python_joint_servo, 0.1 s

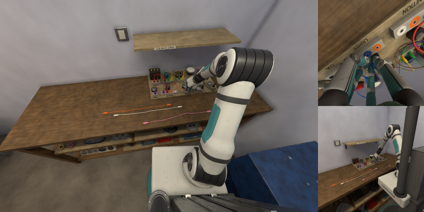R joints 13 28 106 33 26 -50, 676 -84 70, 44 14 -89, 88 13 46, 5, tips 0 -11 144, 11 -2 151, 6 9 145, -6 8 147, -10 -3 149. Torso joints 587. Base. Camera 14 184 724, 58 -2 -81, -3 -100 0
arm.servo_j([0.232, 0.493, 1.848, 0.581, 0.446, -0.880])
arm.gripper.move(0.005)
arm.move_thumb(0.000, -0.011, 0.144)
arm.move_index(0.011, -0.002, 0.151)
arm.move_middle(0.006, 0.009, 0.145)
arm.move_ring(-0.006, 0.008, 0.147)
arm.move_little(-0.010, -0.003, 0.149)
torso.move(0.587)
base.move(0.000, 0.000, 0.000)

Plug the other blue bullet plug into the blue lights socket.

arm.servo_j([0.230, 0.509, 1.848, 0.595, 0.436, -0.894])
arm.gripper.move(0.025)
arm.move_thumb(0.000, 0.011, 0.128)
arm.move_index(-0.036, 0.011, 0.109)
arm.move_middle(-0.014, -0.020, 0.115)
arm.move_ring(0.016, -0.023, 0.113)
arm.move_little(0.033, 0.010, 0.109)
